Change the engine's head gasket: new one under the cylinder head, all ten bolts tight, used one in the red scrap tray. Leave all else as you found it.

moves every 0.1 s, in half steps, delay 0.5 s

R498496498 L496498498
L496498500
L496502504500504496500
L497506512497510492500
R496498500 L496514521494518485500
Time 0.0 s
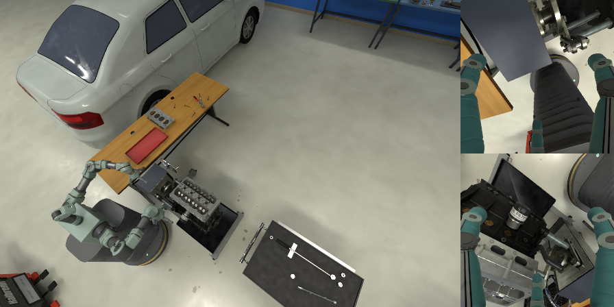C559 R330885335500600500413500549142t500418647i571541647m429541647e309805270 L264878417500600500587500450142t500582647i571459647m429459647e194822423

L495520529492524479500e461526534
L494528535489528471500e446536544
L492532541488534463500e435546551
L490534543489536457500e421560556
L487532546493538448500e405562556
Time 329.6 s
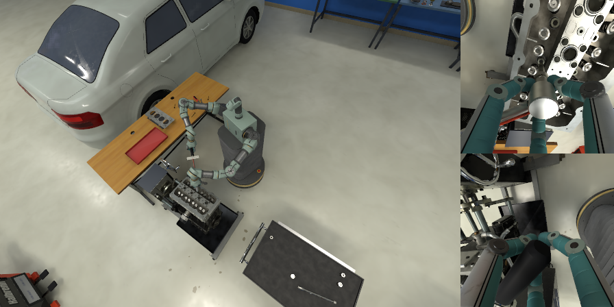C559 R372896495481597484595522521003t500493645i509505647m489502647e367809565 L393883396490599488520490403015t500524646i510496645m490498645e466845412

R609504487497532494500t500503498m503495498 L506494503496528496500
R583500489497524494500t500502498 L506494503496522498500
R553498492498516496500t500502498m503496498 L504494504498514498500
R540498496498512498500 L502494504498510498500t499464478i474520477m530525468
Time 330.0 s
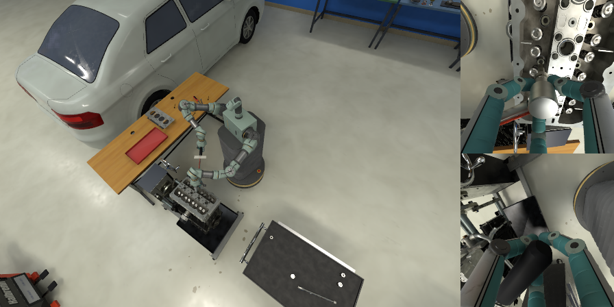C559 R395899496481597487598519499003t500494646i509505647m489504648e372802551 L393884396491599488498488401015t500524646i510496645m490498645e466846412

R524498499498508498500t500502499
Rt500501499m503496498
Rm503497498
hold
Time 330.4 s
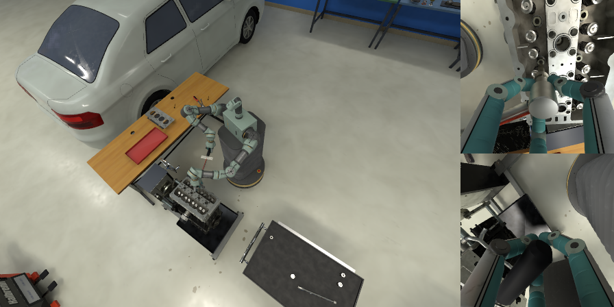C559 R416901494482598489597516479003t500493646i509505647m490504647e383798530 L394884396491599488478486403015t500524646i510495645m490497645e466847412

Rt500501500
hold
R502500502t500501500m502498498 L504498502
R502506500 L504502500498500502500
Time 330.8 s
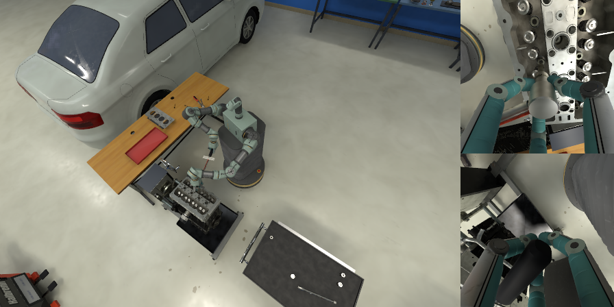C559 R420901493482598489596515475003t500492646i509505647m491504647e385797527 L394884396491599488475486404015t500524646i511495645m490497645e466847412

R502510500498500502500 L504506500
R500510500 L502506500
R500508502m501499500 L502504502
R500506502m500499500 L500502502
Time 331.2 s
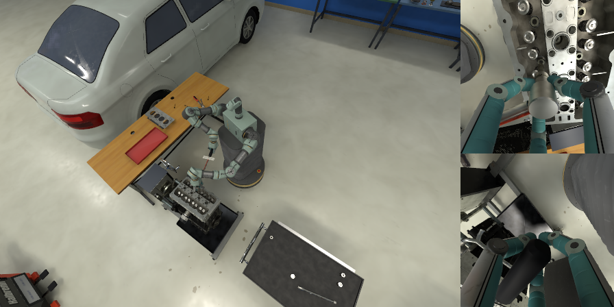C559 R420901493483598489596514475004t500490647i509505647m492504646e385797527 L394884396491599488475486404015t500524646i511495645m490497645e466847412

R502504502 L500502504
R502504502m500498500 L500504502
R502506502 L502506502t499464477i475521477m531524468
R500508502t500501499 L502510500
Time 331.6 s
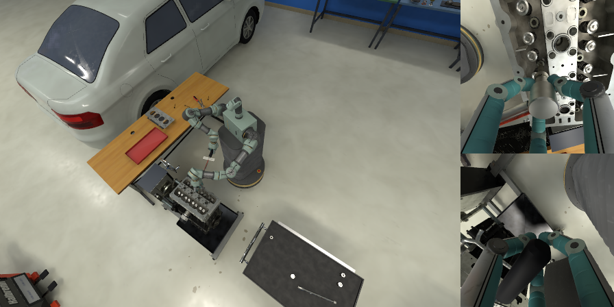C559 R420904492482598489596515475004t500490647i509505647m492504646e385800525 L394886395491599487475485404015t500524646i511495645m490497645e467849412

L502510500
hold
R500498500
Rt500502499
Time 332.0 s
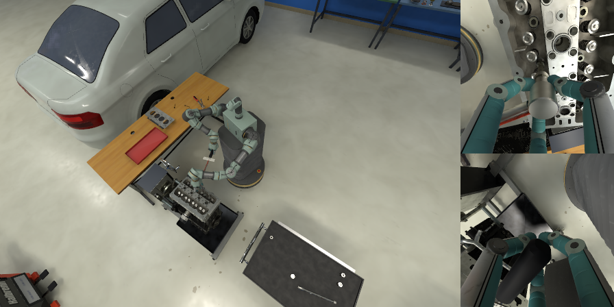C559 R420905492482598489596515475005t500490647i509505647m491505646e385801525 L394887395490599487475485404015t500524646i511495645m490497645e466849412

hold
hold
R500490500t500503499 L502504500
R500484500m501497499 L502498500
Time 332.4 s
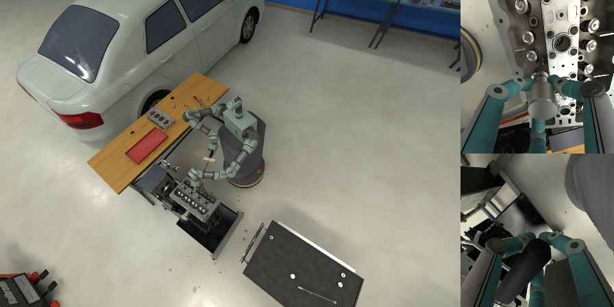C559 R420906492482598489596515475005t500489647i509505647m491506647e384802524 L393887395490599487475485404015t500524645i511495645m490497645e466850412

R500484500
R502488500 L504498500
R506494501 L506498501
L508498501
R506496503 L506500503
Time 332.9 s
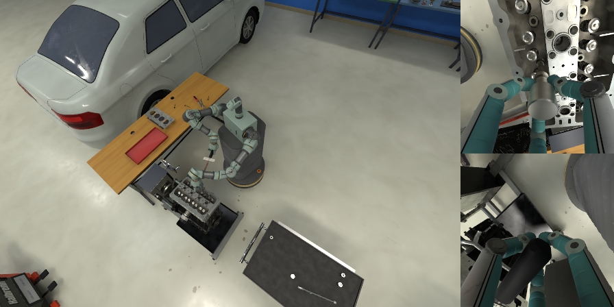C559 R420906492482598489596515475005t500489647i509505647m491506647e384803524 L393887395490599487475484404015t500524645i511495645m490497645e466850412

R503496506m500496499 L505500506
R501496508 L501498508
R497494506 L499498508
R496494504 L496498504
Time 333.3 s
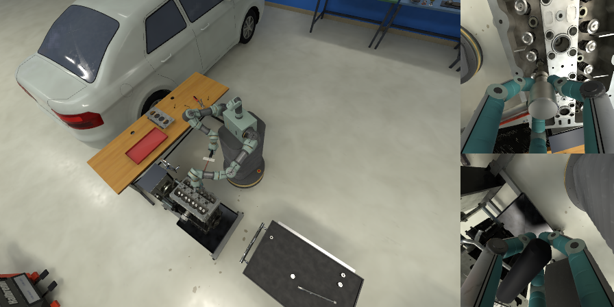C559 R420905492482598489596515475005t500490647i509505647m491506647e385801524 L394887395490599487475485404015t500524645i511495645m490497645e466849412

R496494500
R500494498m501495499 L500490500
R502494498 L502490500
R506494497 L504492500
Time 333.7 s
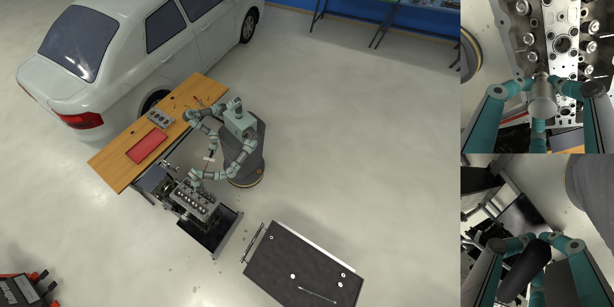C559 R420905492482598489596515475005t500490647i509505647m491506647e385801524 L394887395490599487475485404015t500524645i511495645m490497645e467849411

R508496499 L506492501
R508496503 L508494503
R507496505t500503498 L509494505t499465478i476522478m531524467
R503496508m499495499 L507494507
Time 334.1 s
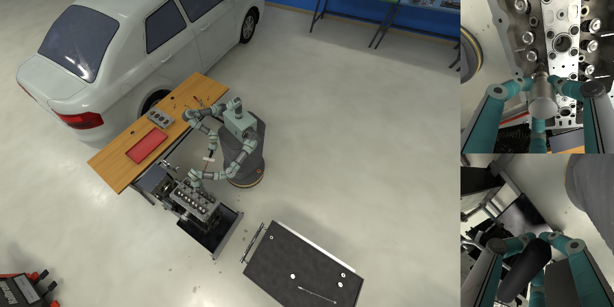C559 R419905492482598489596515475005t500490647i509505647m492506647e385801525 L393887395491599487475485404015t500524645i511495645m490497645e466849412

R501496508 L503494508t499464478
R499494506 L499494506t499464478
R496494504m500496499
R498496502 L498494502t499464478
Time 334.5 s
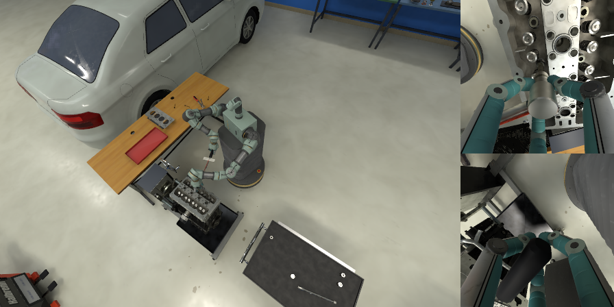C559 R420905492482598489596515475005t500489647i509505647m492505647e385801524 L394887395490599487475485404015t500524645i511495645m490497645e467850411

R500498500 L502496500t499464477
R504502500t500503499 L504500500
R502504500 L504504500
hold
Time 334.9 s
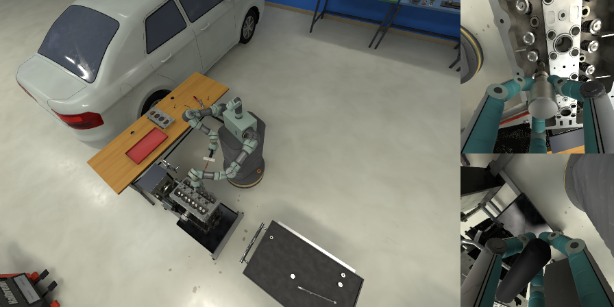C559 R420905492482598489596515475005t500489646i509505647m491505647e385801525 L394888395491599487475485404015t500524645i511496646m490497645e466850412

Rt500504499 L502498502
R502496504
hold
L502496502500502500500
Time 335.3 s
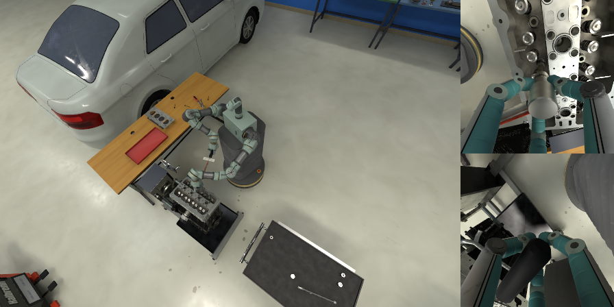C559 R420906492482598489596515475005t500489646i509505647m491505647e385801524 L394888395491599487475485404015t500524645i511496646m490497645e466850412

R502496502
Lt499464477
R500496502 L502496504498500500500t499464477
R485494508500496500500 L500494504498496500500t499464477
R465494512500492502500 L498494504498490498500t499464477
R447492516500486502500 L496494504498484498500t499464477
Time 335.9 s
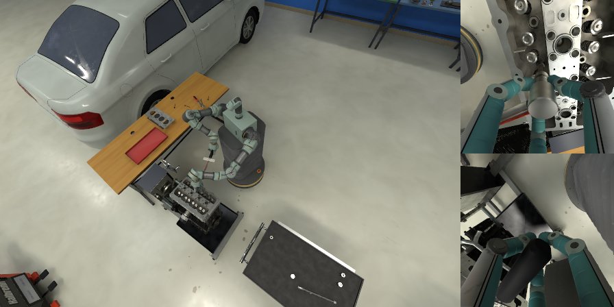C559 R420906492482598489596515475005t500490647i509505647m491505647e385802524 L393889395491599487475485404015t500524645i511496646m490497645e466850412

R437492517500484502500 L496494504498482498500t499464477
R429490515500484502500t500500499m500491498 L498494502498480500500t499464477
R421490514500484504500t500498501m501487497 L500494502500480500500t499464477i475521478
R413490513500482504500t500497501m502481496 L500494500500478502500t499464477
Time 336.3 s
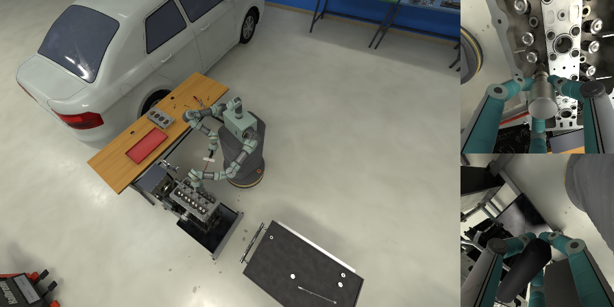C559 R419906492482598489596515476005t500490647i509505647m491505647e384802524 L393889395491599487475485404015t500524645i511496646m490497645e466850412

R405490510500482504500m503477495 L500494500500478502500
R398488509500480502500m504475495e458526595 L500494500500476502500
R394488503500480504500i498499499m504473494e454546595 L500494500500474504500
R389486499502478504500m504473494e456548595 L500494500500472504500
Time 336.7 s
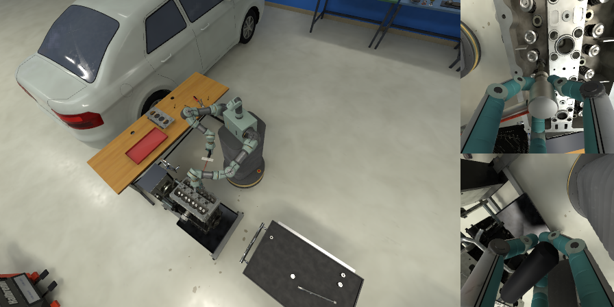C559 R411906494482598488598516486009t500493645i510506647m490517648e378803533 L393889395493599486484485402015t500524645i512496646m491496645e464849413

R385484496502476504500m505474493 L500494500500470504500
R380482490502474504500 L500494500502470504500
R380480484500472504500m503480494 L500494500503470506500
R379480478500472504500i501500500 L500494500503470506500
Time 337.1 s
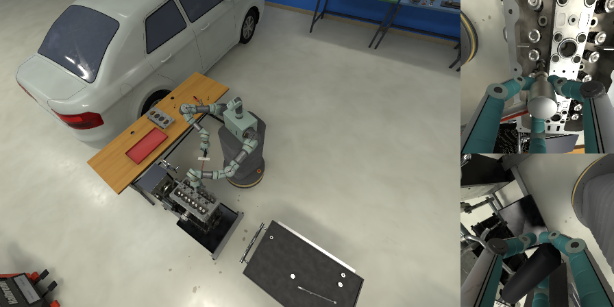C559 R398905496482597487598518499012t500490646i510505647m490518648e372805546 L392889395493599486497486401015t500524645i512496646m491496645e463848414

R381478474501472506500 L500494500500468504500
R382476468501472506500m502487495 L500494500500468504500
R386476464501470506500t500503499m501488496 L500494500500470504500
R389476457502470504500m501489496 L500494500503470506500
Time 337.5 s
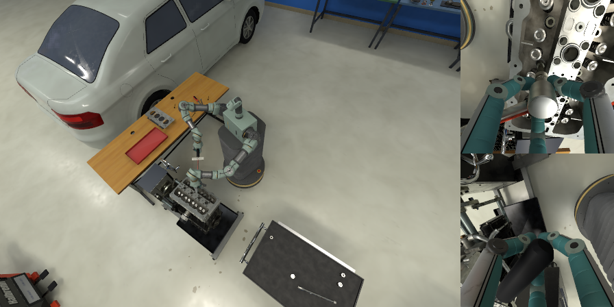C559 R380903495482597486597520515003t500490647i508505646m492504646e366812560 L392889395493599486514487402015t500524645i512496646m491496645e463848414

R395476453502470504500t500505498m500490497 L500494500503470506500
R400474448503470506500t500506497m500491497 L500494500503470506500
R406474445501472506500t500507497m500492497 L502496500503470506500
R425478454500476504500t500508497m499493498 L502496500502476504500
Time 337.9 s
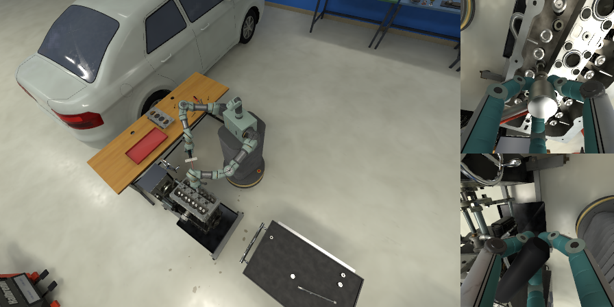C559 R360901491482597484592523532005t500487648i509505646m492500645e364816565 L391888395493599487533490406015t500524645i512496646m491497645e463847414

R446482465498484502500m499494498e505518451 L500496500500482502500
R470486479498490502500t500508497m499494499e504510465 L500496502500490502500
R480488486498496502500t500508497m499495499 L502496502500494502500
R496490496t500508497m500495499 L504494504498500504500t499464477i474521477m529525468
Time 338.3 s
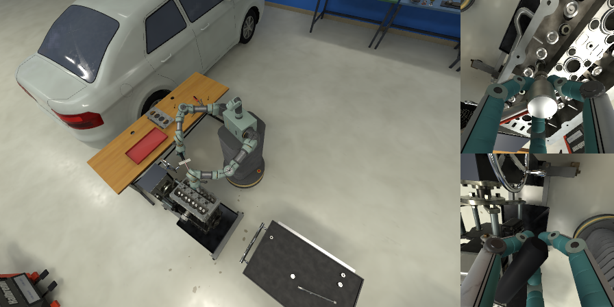C559 R341898483483597483584524550006t500486648i509505646m492498645e363822561 L391888394493599487550492414015t500524645i512495646m491497645e464846413

R507492505498504500500t500508497m500496499 L507492505496502504500
R511486511m500497499 L507486507494504505500
R509480509m500497499 L507480507
R507472507 L507472507
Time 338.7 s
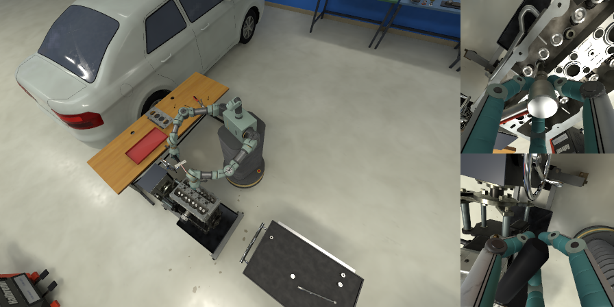C559 R330895476484597481576524560005t500488647i509505646m491500645e364825553 L391888394493599487561494421015t500524645i512496646m491497645e464845413

R509470507t500506497m500496499 L507470507
R520466516500506500500 L507466507500504500500
R533464525500510498500t500505497 L509462507498510498500
R548466535498516498500 L509458507498516496500
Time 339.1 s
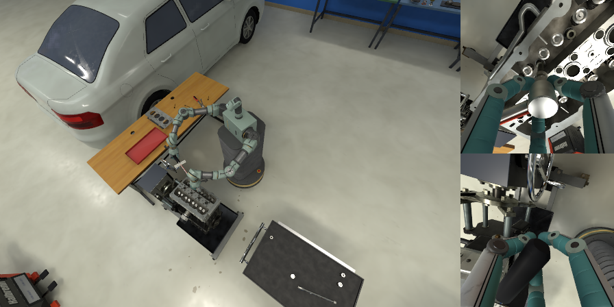C559 R330895476483597481576525560004t500490647i509505646m491504646e364825554 L391888394490599486561495421015t500524645i512496646m491497645e466846412

R559470542498518496500t500503498m500495500 L509458509498518496500
R571474547498522496500e506460542 L509462509498522496500
R580476550498524496500 L509464509498524496500
R592482549498528496500t500503499 L509468507498528496500
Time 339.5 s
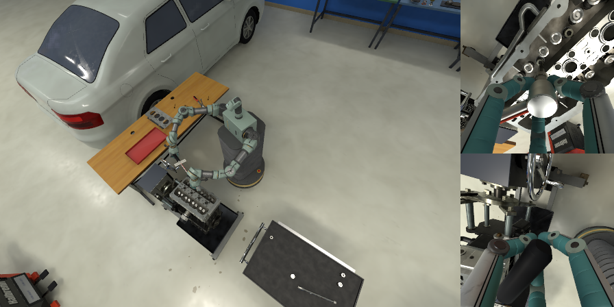C559 R331891477483597481576525559003t500492646i509505646m491505646e364823555 L392884395490598486561495421015t500524645i512496646m491497645e466844411

R602490548497530494500 L509474505497528494500
R613500546497534492500t500502498m501494498 L507482505495532494500
R621508544497536492500t500502498 L507488505495534494500t499464477m529524469e487514509
R629512539497536494500e519458488 L506492503495536494500e489516507
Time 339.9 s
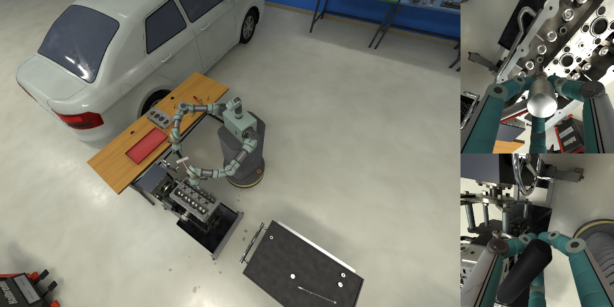C559 R340887483482597481582525551004t500491646i509505646m491505647e364817563 L393878396490598486552493415015t500524645i512496646m491497645e466840411

R632512532497536494500t500503499e523454471 L506496503495538494500e491516507
R635510524497536494500 L506496501495538494500
R636510516497538492500m500496499 L506494501495538494500
R638508508497538492500t500503499 L508494501495536494500
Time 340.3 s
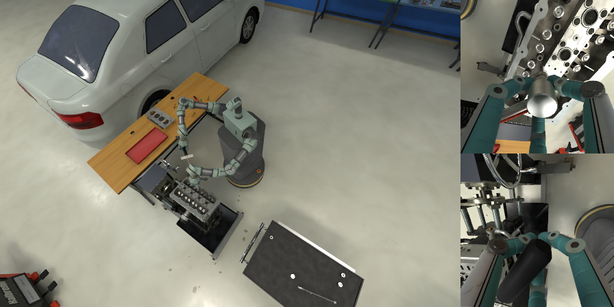C559 R359886492482597483591523534004t500491646i509505646m491505647e367808571 L393874397490599486535490407015t500524645i512496646m491497645e466839412

R637508502497538492500 L506494503495536494500
R636508494495538494500 L506496503495536494500
R634506490495538494500t500503499m499497499 L506494503495536494500
R613504488497532494500 L506494503496530496500
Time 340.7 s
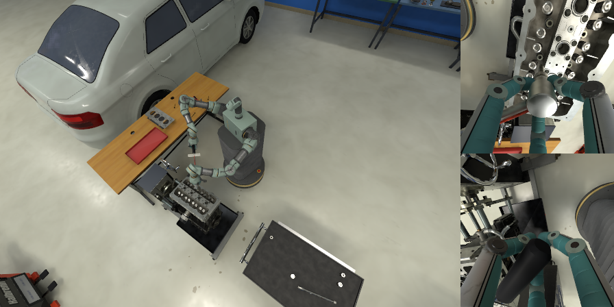C559 R381888497481597485597521513004t500490646i509505646m491504647e371799564 L394874397490599486513487402015t500524645i512495646m491497645e466841412

R585502489497524494500 L506494503498524496500
R557500490498516496500 L504494502498516498500t499464477i474521476m529524470
R538498494498512496500m500497499 L502494504498512498500
R524496498t500502499
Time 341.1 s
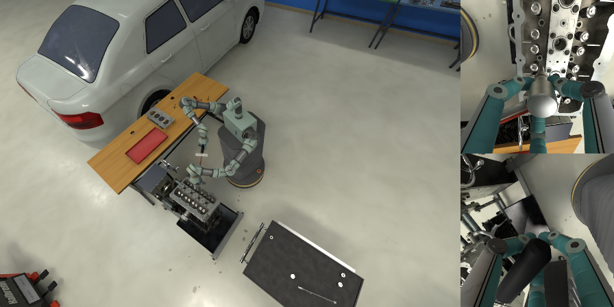C559 R404891497481597487598518491004t500490646i509505646m492504646e381791545 L394874397491599486491485402015t500524645i512495646m491497645e465842412

hold
hold
hold
Rm499497500
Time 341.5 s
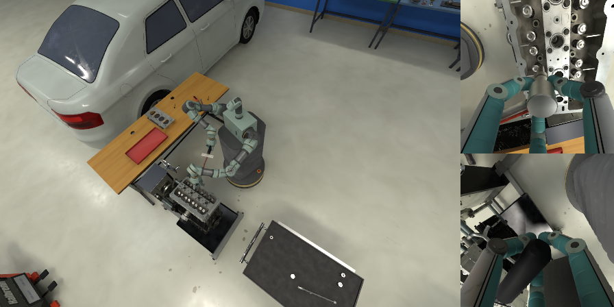C559 R419892495481598489596516478004t500490647i509505646m491505646e389788533 L395874397491599486477484404015t500524645i512495646m491497645e465842412

hold
B501500500
Rm500497500 B503501500
B504501500
B505502500
B506502500
